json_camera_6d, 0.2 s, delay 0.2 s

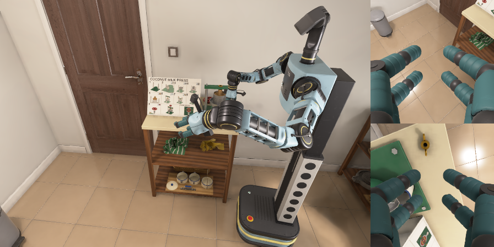R 310 -118 1477, 0 83 56, -41 52 -75, 26, tips 18 -21 131, 19 21 131, -19 21 131, -19 -21 131. L -6 8 758, -59 14 80, 70 -40 59, 25, tips 19 20 131, 19 -21 131, -19 -21 131, -19 20 131. Base. Camera 907, 0 -83 -56
{"right": {"position": [0.310, -0.118, 1.477], "rotation": [0.912, 0.229, -0.340, -0.410, 0.515, -0.753], "gripper": 0.026, "thumb": [0.018, -0.021, 0.131], "index": [0.019, 0.021, 0.131], "middle": [-0.019, 0.021, 0.131], "ring": [-0.019, -0.021, 0.131]}, "left": {"position": [-0.006, 0.008, 0.758], "rotation": [-0.403, -0.905, -0.138, 0.703, -0.403, 0.586], "gripper": 0.025, "thumb": [0.019, 0.020, 0.131], "index": [0.019, -0.021, 0.131], "middle": [-0.019, -0.021, 0.131], "ring": [-0.019, 0.020, 0.131]}, "base": [0.000, 0.000, 0.000]}

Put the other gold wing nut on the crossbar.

{"right": {"position": [0.309, -0.117, 1.477], "rotation": [0.912, 0.228, -0.340, -0.410, 0.516, -0.752], "gripper": 0.025, "thumb": [0.018, -0.021, 0.131], "index": [0.019, 0.020, 0.131], "middle": [-0.019, 0.021, 0.131], "ring": [-0.019, -0.021, 0.131]}, "left": {"position": [-0.008, 0.009, 0.759], "rotation": [-0.405, -0.904, -0.138, 0.703, -0.404, 0.585], "gripper": 0.024, "thumb": [0.019, 0.021, 0.131], "index": [0.019, -0.021, 0.131], "middle": [-0.019, -0.021, 0.131], "ring": [-0.019, 0.021, 0.131]}, "base": [-0.006, -0.019, 0.057]}
